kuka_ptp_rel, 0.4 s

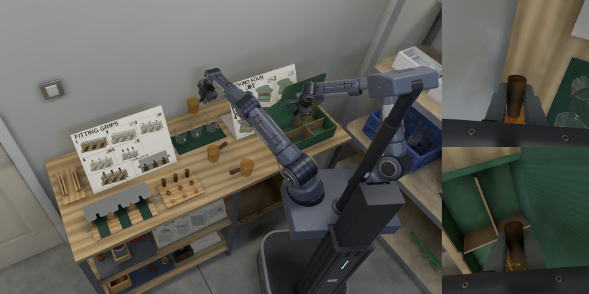R joints -29 51 21 87 -56 59 -28, 485 95 1035, 34 -3 -94, 92 24 32, 19. L joints 29 59 6 34 -27 60 -80, 658 560 981, 28 18 -94, -79 -51 -33, 19. Torso joints 590. Base. Camera -771 652 2323, 63 -9 -77, -8 -100 5

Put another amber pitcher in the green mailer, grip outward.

R: PTP_REL {A1 -3.55, A2 7.44, A3 -0.93, A4 -6.27, A5 -1.54, A6 -0.70, A7 0.21}
R: GRIP(0.0)
L: PTP_REL {A1 1.40, A2 -12.15, A3 -0.19, A4 15.93, A5 0.13, A6 -3.61, A7 1.33}
L: GRIP(0.5)
